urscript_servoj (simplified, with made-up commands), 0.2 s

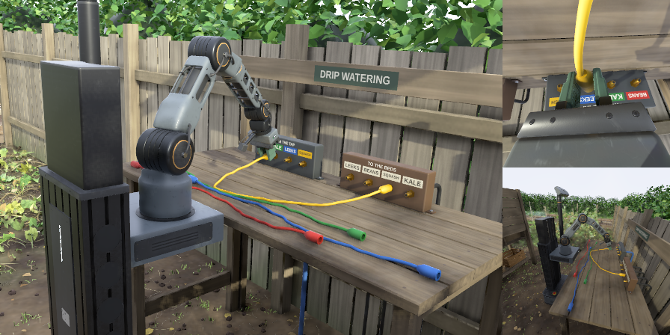R joints -18 31 98 -5 26 10, 590 166 88, 41 9 -91, -21 98 1, 24. Torso joints 451. Base. Camera -594 -1067 484, 65 72 -25, 75 -66 4
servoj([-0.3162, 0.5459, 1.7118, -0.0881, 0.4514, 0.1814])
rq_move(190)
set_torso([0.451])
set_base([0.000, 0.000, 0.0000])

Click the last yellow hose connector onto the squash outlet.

servoj([-0.2504, 0.5681, 1.7165, -0.1950, 0.4401, 0.3542])
rq_move(253)
set_base([0.000, 0.000, 0.0001])
